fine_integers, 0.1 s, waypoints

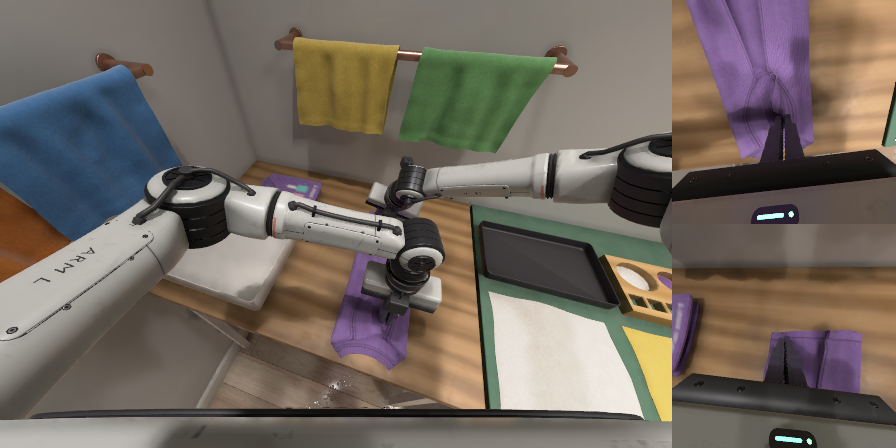R 622 -132 809, 47 8 -88, -29 -93 -24, 3. L 312 -111 813, -7 2 -100, -29 -96 0, 4. Base. Head 0 50. Camera 147 0 1335, 64 0 -77, 0 -100 0
62225,-13249,80921,-28466,5125,-6852,293,31233,-11107,81312,-30979,4591,1151,416,0,0,0,14,8721

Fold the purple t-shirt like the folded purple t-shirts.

62283,-13213,80945,-28579,5131,-6815,2393,31250,-11083,81385,-30984,4589,1166,3416,1,0,4,14,8711
